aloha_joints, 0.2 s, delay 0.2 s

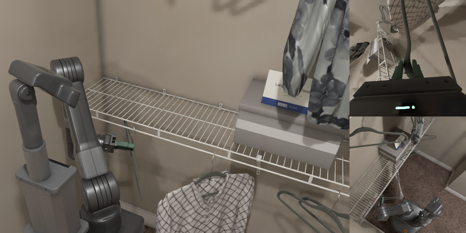R joints -54 44 126 -61 86 114, 376 52 910, 43 -89 -16, 43 36 -83, 24. Torso joints 374. Camera -620 -529 1813, 79 30 -54, 39 -92 6
[-0.944, 0.760, 2.201, -1.057, 1.495, 1.989, 0.22, 0.374]

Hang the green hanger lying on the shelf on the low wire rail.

[-0.909, 0.810, 2.163, -1.085, 1.499, 1.944, 0.20, 0.374]
